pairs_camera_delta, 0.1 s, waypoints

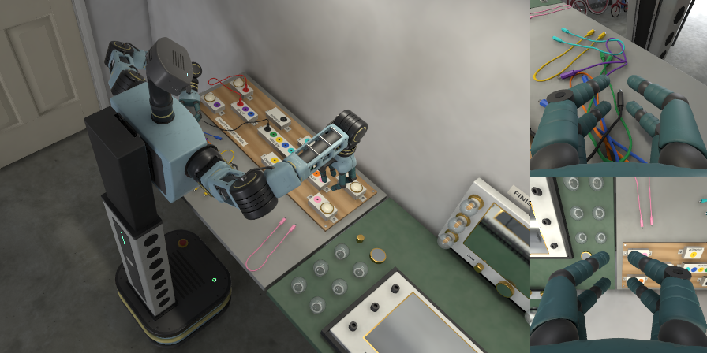R 198 10 1422, -7 61 79, -65 -63 43, 20, tips 19 -18 131, 19 18 131, -19 18 131, -19 -18 131. L -306 -212 1962, -3 97 -25, -100 -5 -6, 19, tips 19 18 131, 19 -18 131, -19 -17 131, -19 18 131. Base. Camera 1500, 7 -61 -79

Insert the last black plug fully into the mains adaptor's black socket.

R: position x=+0 y=+0 z=+0 rotation rx=+0.0 ry=+0.0 rz=+0.0 thumb thumb_x=+0 thumb_y=+0 thumb_z=+0 index index_x=+0 index_y=+0 index_z=+0 middle middle_x=+0 middle_y=+0 middle_z=+0 ring ring_x=+0 ring_y=+0 ring_z=+0 | L: position x=-3 y=+17 z=+3 rotation rx=+22.3 ry=+0.2 rz=+0.1 grip=+1 thumb thumb_x=+0 thumb_y=+1 thumb_z=+0 index index_x=+0 index_y=-1 index_z=+0 middle middle_x=+0 middle_y=+0 middle_z=+0 ring ring_x=+0 ring_y=+0 ring_z=+0 | base forward=+0 left=+0 turn_left=+0.0
